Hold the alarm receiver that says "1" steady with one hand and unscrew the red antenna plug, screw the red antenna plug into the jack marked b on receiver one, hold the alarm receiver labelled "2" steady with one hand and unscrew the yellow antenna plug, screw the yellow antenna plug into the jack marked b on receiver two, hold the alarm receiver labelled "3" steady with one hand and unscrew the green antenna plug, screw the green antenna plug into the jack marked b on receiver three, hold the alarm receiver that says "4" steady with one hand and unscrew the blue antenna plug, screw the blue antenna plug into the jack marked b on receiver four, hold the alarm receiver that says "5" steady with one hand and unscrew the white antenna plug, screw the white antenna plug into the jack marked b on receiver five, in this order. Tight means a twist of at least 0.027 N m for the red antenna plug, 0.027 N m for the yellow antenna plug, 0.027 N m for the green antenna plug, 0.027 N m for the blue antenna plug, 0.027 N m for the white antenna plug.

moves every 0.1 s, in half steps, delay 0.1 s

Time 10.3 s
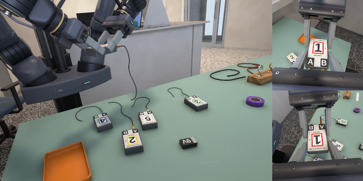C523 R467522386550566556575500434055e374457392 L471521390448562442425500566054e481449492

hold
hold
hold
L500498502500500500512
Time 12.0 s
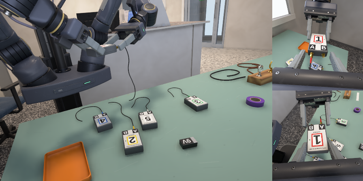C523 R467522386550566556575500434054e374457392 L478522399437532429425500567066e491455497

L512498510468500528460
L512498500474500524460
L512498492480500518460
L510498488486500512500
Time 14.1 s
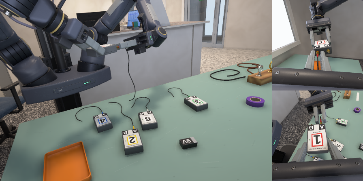C523 R467522386550566556575500434054e374457392 L482522397433500426433544560014e504468496

L494498498418498406500
L494498498418498406500
L494498498420500408500
L494500496422500410500
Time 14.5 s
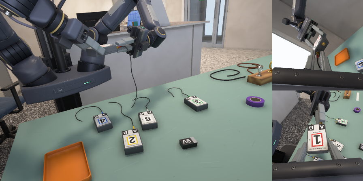C523 R467522386550566556575500434054e374457392 L481522397434500425483597515014e506470498

L494500496428500418500
L496498498442500434486
L498498500466500462500
L498498502490500486500
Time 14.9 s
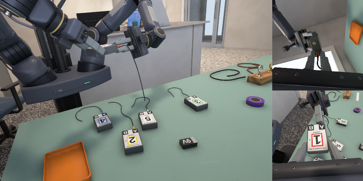C523 R467522386550566556575500434054e374457392 L481522396434500425535588469014e508473500

hold
L496498502500500500500
hold
R498498500
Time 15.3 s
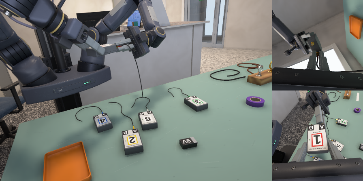C523 R467522386549566556575500434054e374457392 L481522396434500425537587467007e508473500

hold
hold
L498498500532502536500
L498498502562502572500
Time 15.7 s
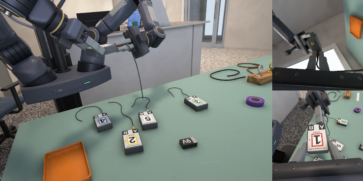C523 R467522386549566556575500434054e374457392 L481522396434500425535589469007e508472500

L498498502576500586500
L498498502578500588500
L498498500578500588500
L498500500578500590500
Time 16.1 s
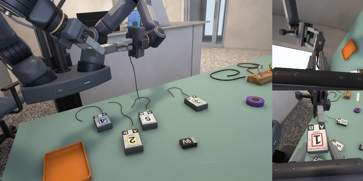C523 R467522386549566556575500434054e374457392 L481522396433500425474594523007e505469497

L498498502576500588500
L498498502580500590500
L498498502578500588500
L498498502578500588500
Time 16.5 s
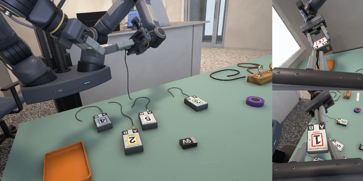C523 R467522386549566556575500434054e374457392 L481522396433500425430534562007e503467494

L498500502578500586500
L498498502580500590500
L498498502578500588500
L498498502576500588500
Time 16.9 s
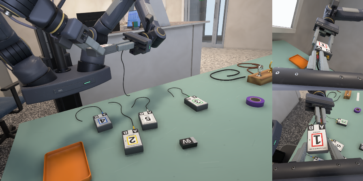C523 R467522386549566556575500434054e374457392 L481522396434500425435451558007e501466492

L498500502578500590500
L498498502578500588500
L498498502578500588500
L498498504576500586500
